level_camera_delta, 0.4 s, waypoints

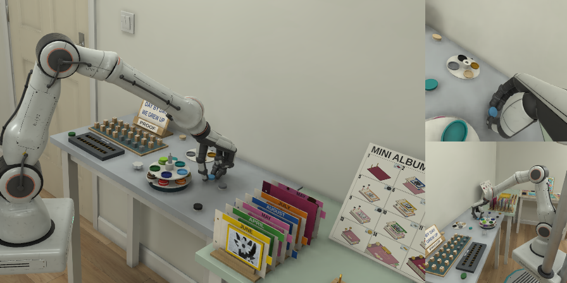R 58 771 1470, 0 100 -1, 77 0 64, 24, tips 22 41 176, 34 87 178, 9 87 178, -14 57 94, -30 55 85. Base. Camera 1595, 3 40 91, 100 -8 0

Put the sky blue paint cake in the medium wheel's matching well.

R499491500500500500483t500503499i500498499m500497499r500500499l500500500
